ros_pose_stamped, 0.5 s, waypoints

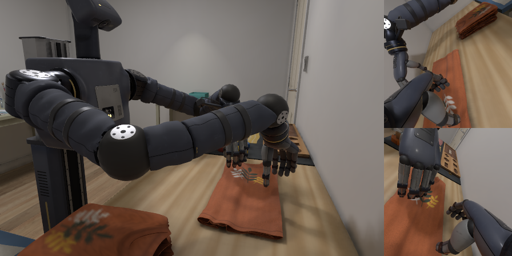R 628 -19 76, 0 0 -100, 34 94 0, 70, tips 15 4 125, 21 90 125, 4 90 125, -13 90 122, -28 92 108. L 495 76 76, 0 0 -100, -33 94 0, 71, tips 15 -4 125, 21 -90 126, 4 -90 125, -13 -90 122, -27 -92 108. Base. Camera 593 -666 355, -28 93 -24, 96 29 1
right_pose: {position: {x: 0.6281, y: -0.0189, z: 0.0763}, orientation: {x: -0.172, y: -0.985, z: -0.002, w: 0.001}}
right_gripper: {position: 0.0703}
right_thumb: {thumb_x: 0.0146, thumb_y: 0.0043, thumb_z: 0.1248}
right_index: {index_x: 0.0213, index_y: 0.0895, index_z: 0.1255}
right_middle: {middle_x: 0.0036, middle_y: 0.0895, middle_z: 0.1253}
right_ring: {ring_x: -0.0127, ring_y: 0.0900, ring_z: 0.1219}
right_little: {little_x: -0.0276, little_y: 0.0918, little_z: 0.1083}
left_pose: {position: {x: 0.4947, y: 0.0759, z: 0.0764}, orientation: {x: -0.166, y: 0.986, z: -0.001, w: 0.002}}
left_gripper: {position: 0.0705}
left_thumb: {thumb_x: 0.0148, thumb_y: -0.0042, thumb_z: 0.1248}
left_index: {index_x: 0.0213, index_y: -0.0896, index_z: 0.1255}
left_middle: {middle_x: 0.0038, middle_y: -0.0899, middle_z: 0.1253}
left_ring: {ring_x: -0.0127, ring_y: -0.0901, ring_z: 0.1217}
left_little: {little_x: -0.0275, little_y: -0.0916, little_z: 0.1083}
base: {forward: 0.0000, left: 0.0000, turn_left: 0.000}

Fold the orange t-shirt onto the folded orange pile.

right_pose: {position: {x: 0.6290, y: 0.0281, z: 0.0511}, orientation: {x: -0.004, y: -1.000, z: -0.004, w: 0.000}}
right_gripper: {position: 0.0727}
right_thumb: {thumb_x: 0.0146, thumb_y: 0.0027, thumb_z: 0.1248}
right_index: {index_x: 0.0213, index_y: 0.0909, index_z: 0.1255}
right_middle: {middle_x: 0.0036, middle_y: 0.0905, middle_z: 0.1253}
right_ring: {ring_x: -0.0127, ring_y: 0.0909, ring_z: 0.1219}
right_little: {little_x: -0.0275, little_y: 0.0937, little_z: 0.1077}
left_pose: {position: {x: 0.4918, y: 0.0288, z: 0.0511}, orientation: {x: 0.002, y: 1.000, z: -0.003, w: 0.001}}
left_gripper: {position: 0.0728}
left_thumb: {thumb_x: 0.0148, thumb_y: -0.0027, thumb_z: 0.1248}
left_index: {index_x: 0.0213, index_y: -0.0909, index_z: 0.1255}
left_middle: {middle_x: 0.0038, middle_y: -0.0916, middle_z: 0.1253}
left_ring: {ring_x: -0.0127, ring_y: -0.0908, ring_z: 0.1217}
left_little: {little_x: -0.0273, little_y: -0.0926, little_z: 0.1077}
